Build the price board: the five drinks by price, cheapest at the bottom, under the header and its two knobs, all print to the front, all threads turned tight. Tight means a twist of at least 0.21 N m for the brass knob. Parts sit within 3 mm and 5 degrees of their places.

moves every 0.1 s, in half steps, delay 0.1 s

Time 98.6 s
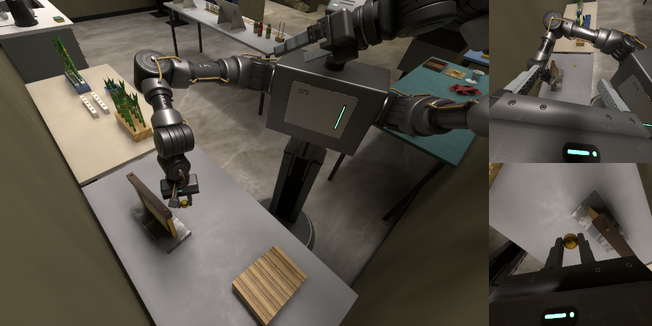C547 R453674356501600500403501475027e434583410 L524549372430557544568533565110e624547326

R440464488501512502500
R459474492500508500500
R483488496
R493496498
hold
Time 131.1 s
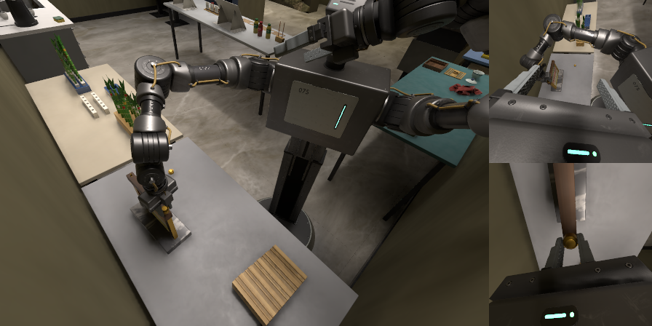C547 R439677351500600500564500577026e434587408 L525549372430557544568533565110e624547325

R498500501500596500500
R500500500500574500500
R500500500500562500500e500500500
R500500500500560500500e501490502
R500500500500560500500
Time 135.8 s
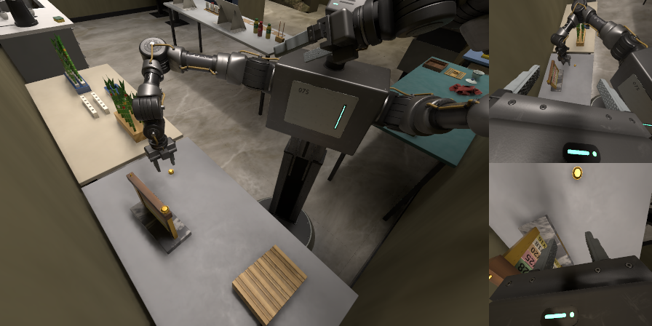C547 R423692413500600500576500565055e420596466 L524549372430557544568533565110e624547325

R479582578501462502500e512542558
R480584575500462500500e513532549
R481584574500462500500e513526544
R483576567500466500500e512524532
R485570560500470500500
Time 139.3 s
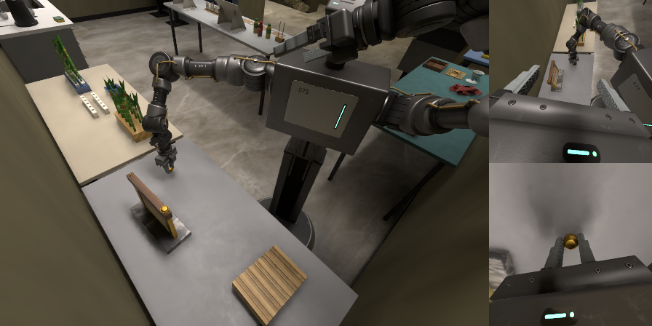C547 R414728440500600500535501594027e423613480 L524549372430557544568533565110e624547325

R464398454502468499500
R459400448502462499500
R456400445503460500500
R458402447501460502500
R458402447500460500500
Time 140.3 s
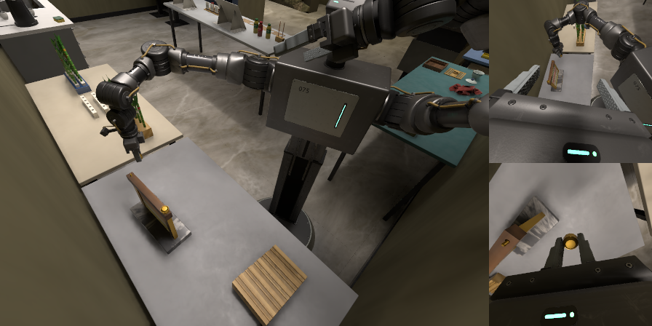C547 R396679413499600500462500593027e420599469 L524549372430557544568533565110e624547325

R494442440500436500500e504440439
R500454445500436500500
R507466447500436500500
R513476447500438500500
R515486450500442500500
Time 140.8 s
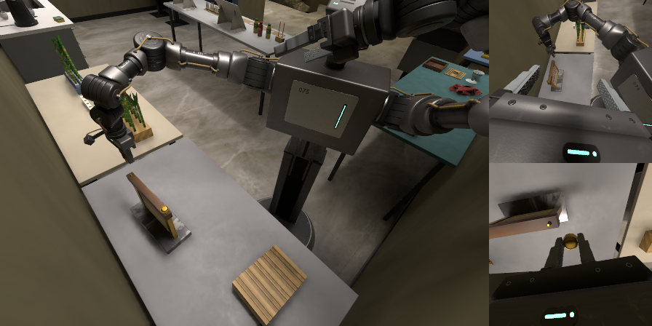C547 R395667399500600500419500559027e421586453 L524549372430557544568533565110e624547325

R516492457500448500500
R515496469500460500500
R513498481500474500500
R506498492500486500500
hold
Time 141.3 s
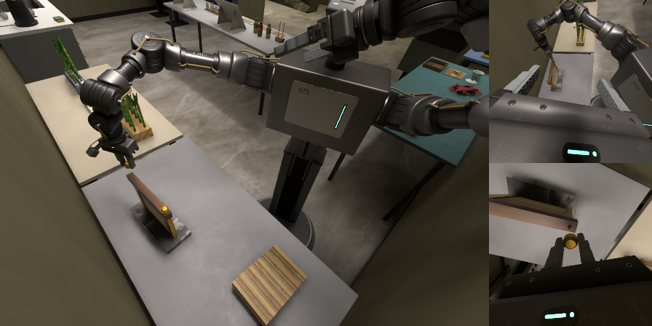C547 R399666390499600500404499526027e422584445 L524549371430557544568533565110e624547325

R500500500
hold
hold
R499510496
R498520491
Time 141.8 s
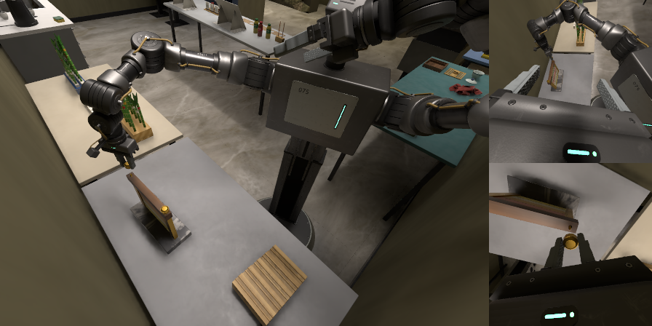C547 R399666390500600500403500525027e422584444 L524549372430557544568533565110e624547325

R497526490
R496524493
R499522496
R500518497
hold
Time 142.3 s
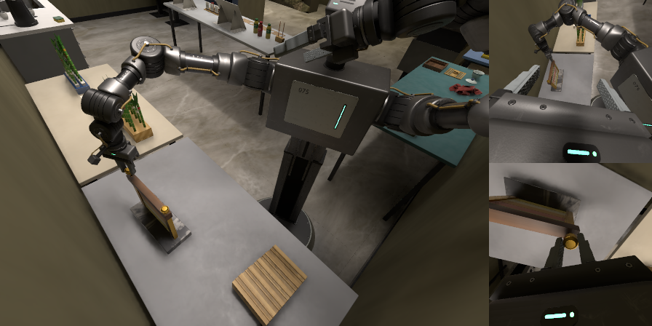C547 R398672388500600500403500525027e422586442 L524549371430557544568533565110e624547325

R500502500
hold
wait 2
R500502500
R500504500
R501508502
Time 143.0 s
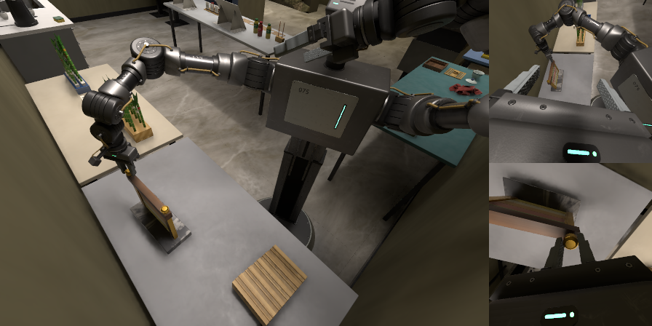C547 R398673388500600500403500525027e422587441 L524549372430557544568533565110e624547325

R503508500
R500508500
R500508500
R500508500
hold
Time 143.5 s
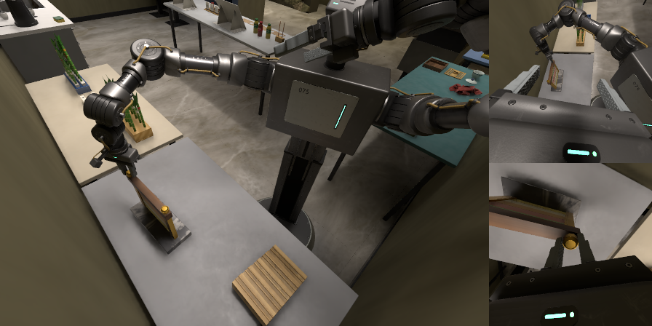C547 R398675388500600500403500525028e422588441 L524549372430557544568533565110e624547325

R500500500
hold
hold
hold
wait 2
R500500500500542500504
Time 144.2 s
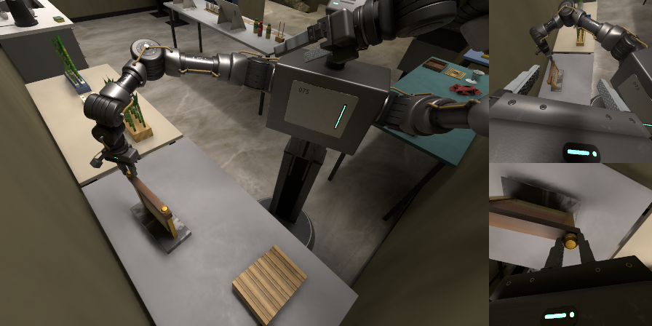C547 R398675388500600500403500525027e422588441 L524549372430557544568533565110e624547325

R500500500499584498500
R500500500499608498500
R500500500500610500500e500502500
R500500500500610500500
R500500500500608500500e500500500
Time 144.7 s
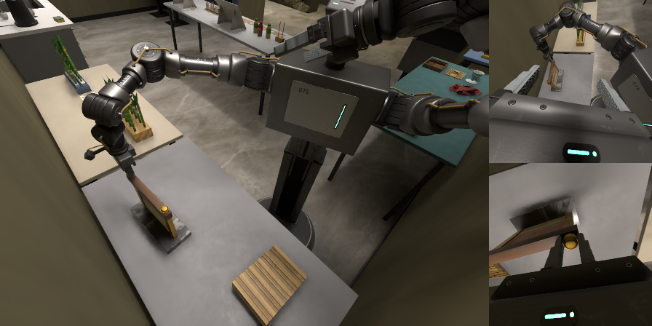C547 R398675388500600500439500579028e421590442 L524549372430557544568533565110e624547325

R502500499500610500500e500498500
R502500499500608500500
R502500499500610500500e500502500
R502500499500610500500e500500500
R502500499500610500500e502494499
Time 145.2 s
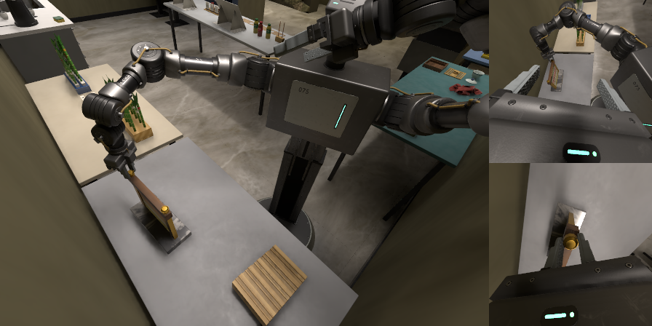C547 R398676388500600500530500595028e421591442 L524549372430557544568533565110e624547325

R502500499500610500500
R500500497500610500500e500500500
R500500497499610498500
R500500497500610500500e500502503
R500500497500608500500e501494502
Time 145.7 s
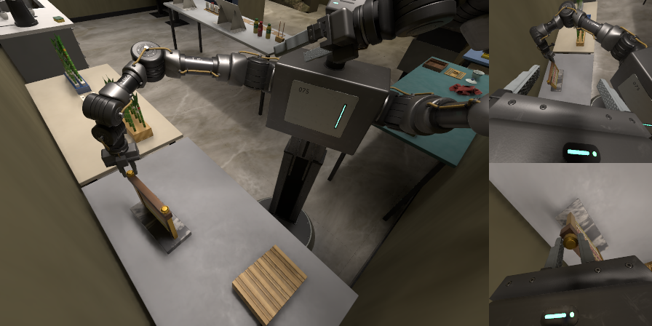C547 R398676388500600500595500530028e421590442 L524549372430557544568533565110e624547325

R500500497500610500500
R500500497500610500500
R500500497498610501500e500498500
R499500496498610501500
R497500497500610500500
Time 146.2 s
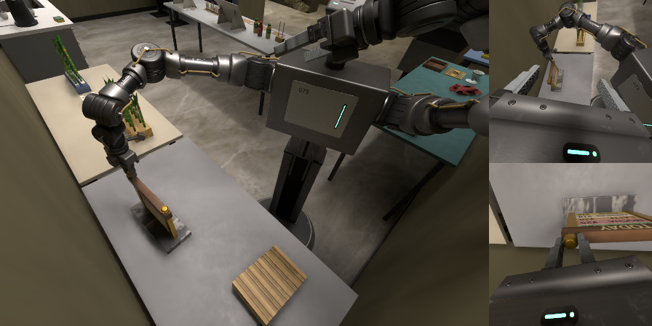C547 R398676388500600500579500439028e421591442 L524549372430557544568533565110e624547325

R497500497500602500500e500504503
R497500497498568501500
hold
hold
hold
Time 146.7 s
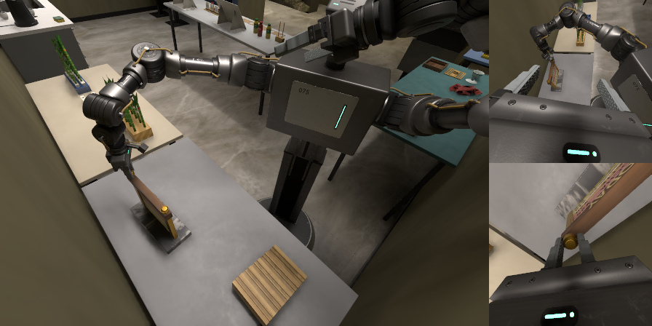C547 R399676388500600500523500403028e421591442 L525549372430557544568533565110e624547325

hold
R500500500500500500500
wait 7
R499500498500500500510
R499500498500492500500
R499500498500452500500
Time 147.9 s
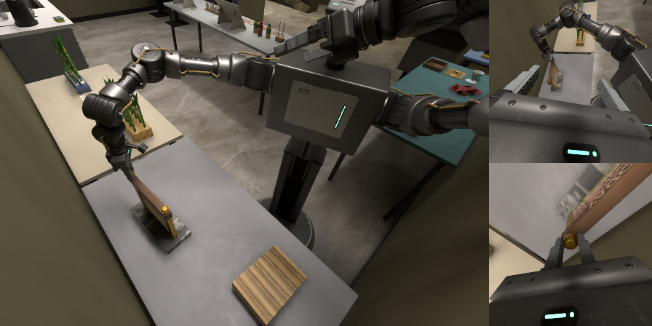C547 R399676388500600500523500403028e421591442 L525549372430557544568533565110e624547325

R499500498500410500500
R499500498500386500500
R500498500498380501500e503480497
R501498502500380500500
R501498502500380500500
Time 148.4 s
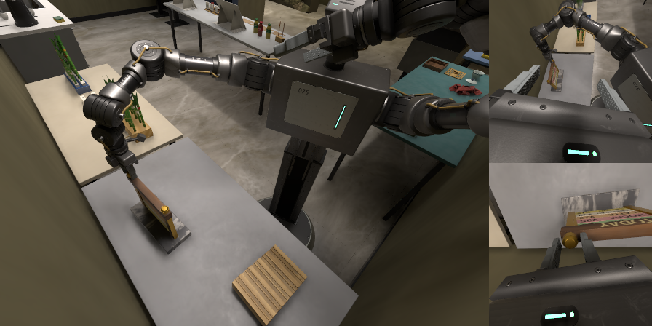C547 R398676388500600500587500451038e422589441 L524549372430557544568533565110e624547325

R500500500500380500500
R500500500500382500500
R500500500500380500500
R500500500500380500500
R500498500500382500500e500500500
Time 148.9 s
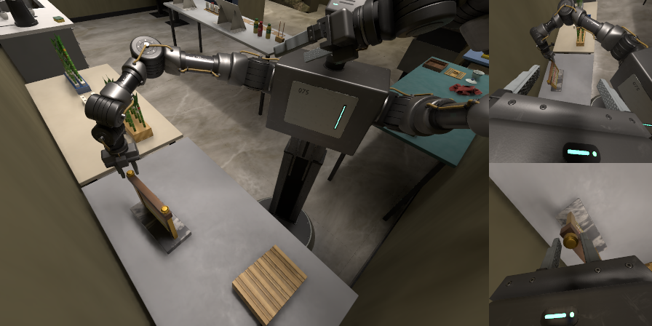C547 R398676388500600500586500551038e422586441 L524549372430557544568533565110e624547325

R502498499500380500500
R500500500500380500500
R500500500498382501500e498504501
R500500500498382501500
R501500502500380500500
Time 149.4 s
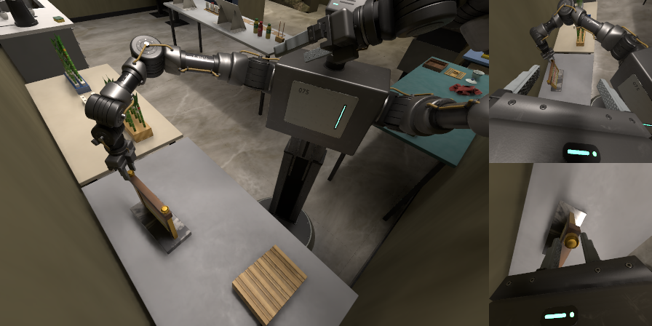C547 R398676388500600500499500600038e423585440 L524549372430557544568533565110e624547325

R500498500500380500500e502494499
R502500499500382500500e498506501
R501500502500380500500
R500500500500380500500e500502503
R500500500500380500500
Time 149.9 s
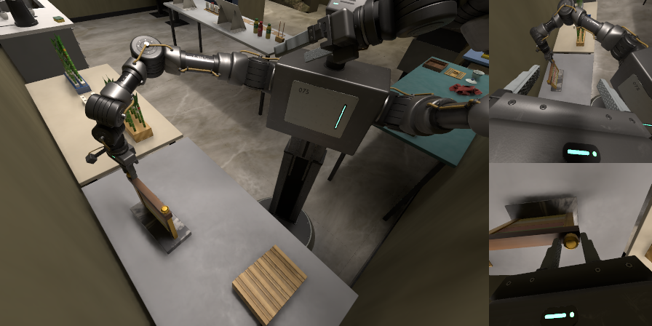C547 R398676388500600500413500549038e422586441 L524549372430557544568533565110e624547325

R500500500500380500500e500502500
R500498500500380500500
R500500500500380500500
R500500500500380500500e498506501
R501500502500388500500
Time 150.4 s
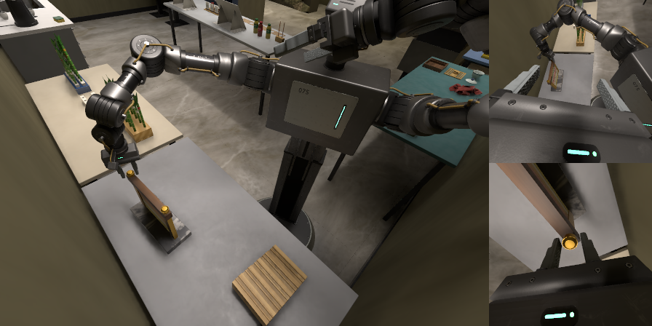C547 R398676388500600500414500449038e423585440 L524549372430557544568533565110e624547325

R501500502500426500500
hold
R500498500500494500500
R500500500500500500484
hold
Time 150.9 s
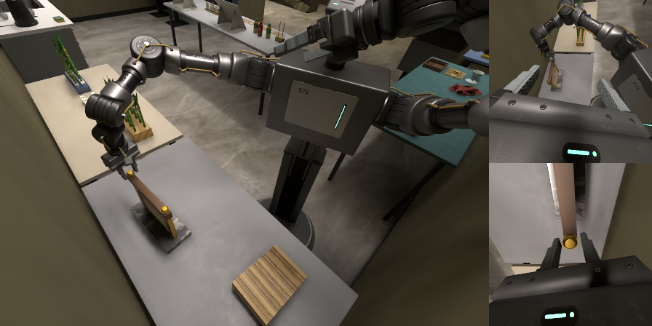C547 R398676388500600500444500417038e422586441 L524549372430557544568533565110e624547325

R500500500
hold
hold
hold
R499498498500508500493
R499498498500546500500
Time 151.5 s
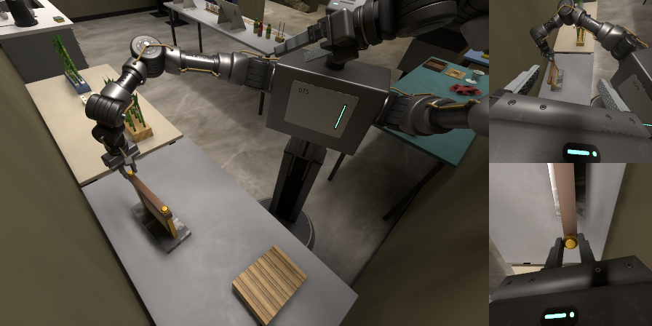C547 R398676388500600500443500418028e422586440 L525549372430557544568533565110e624547325

R499498498498590501500
R499498498498614501500
R499498498500620500500
R499498498500620500500
R499498498498620501500
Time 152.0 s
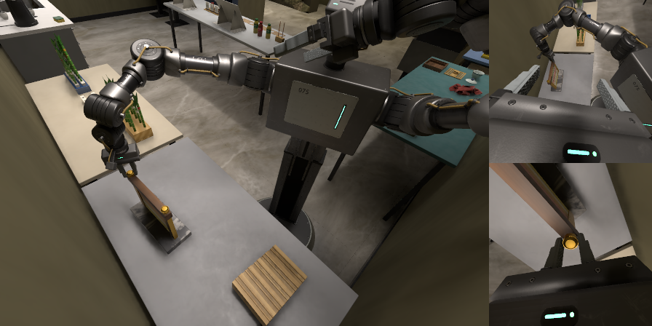C547 R398676388500600500403500476028e422589441 L524549372430557544568533565110e624547325

R499498498498620501500e498508504
R499498498500620500500e501494502
R499498498500620500500
R499498498500620500500e500502500
R499498498500620500500e500498500
